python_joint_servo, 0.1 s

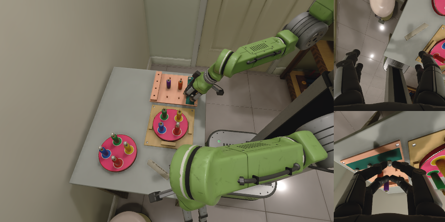R joints -30 -42 58 76 6 -89 -11, 421 -99 45, 41 -15 -90, 34 94 0, 9, tips 18 -11 146, 18 13 146, -18 7 144, -18 -6 144. L joints 21 -28 78 60 124 142 -145, 426 331 164, -1 0 -100, 37 -93 0, 126, tips 18 74 147, 18 -74 147, -18 -74 147, -18 74 147. Torso joints 800. Base. Camera 468 393 696, 6 -51 -86, -99 -11 -1
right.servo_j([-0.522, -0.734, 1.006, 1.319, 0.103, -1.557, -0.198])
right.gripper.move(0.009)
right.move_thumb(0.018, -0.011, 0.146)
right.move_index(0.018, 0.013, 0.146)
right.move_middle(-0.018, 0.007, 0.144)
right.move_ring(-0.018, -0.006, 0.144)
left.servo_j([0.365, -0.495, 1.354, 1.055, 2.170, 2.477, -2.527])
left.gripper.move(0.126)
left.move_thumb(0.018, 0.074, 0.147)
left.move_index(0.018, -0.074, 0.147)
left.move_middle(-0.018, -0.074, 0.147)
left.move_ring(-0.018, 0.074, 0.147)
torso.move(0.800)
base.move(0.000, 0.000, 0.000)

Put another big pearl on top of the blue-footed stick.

right.servo_j([-0.550, -0.732, 1.106, 1.337, 0.171, -1.718, -0.145])
right.gripper.move(0.000)
right.move_thumb(0.018, -0.008, 0.145)
right.move_index(0.018, 0.006, 0.143)
right.move_middle(-0.018, 0.005, 0.143)
right.move_ring(-0.018, -0.005, 0.143)
left.servo_j([0.365, -0.493, 1.353, 1.053, 2.171, 2.476, -2.527])
